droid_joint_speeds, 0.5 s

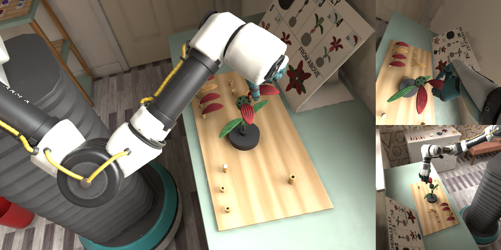R joints 20 47 97 66 -81 -29, 494 -410 235, 3 -2 -100, 80 59 1, 12, tips 15 28 124, 15 65 125, 6 44 70, -10 40 63, -21 40 57. Torso joints 448. Base. Camera 183 -711 712, 22 55 -80, 81 -56 -16

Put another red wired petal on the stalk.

[-0.02, 0.00, -0.01, 0.00, 0.05, -0.03, 0.92, 0.000, 0.000, 0.000, 0.000, 0.000, 0.000, 0.000, 0.000, 0.000, 0.000, 0.000, 0.000, 0.000, 0.000, 0.000, 0.000, 0.000, 0.000, 0.000]
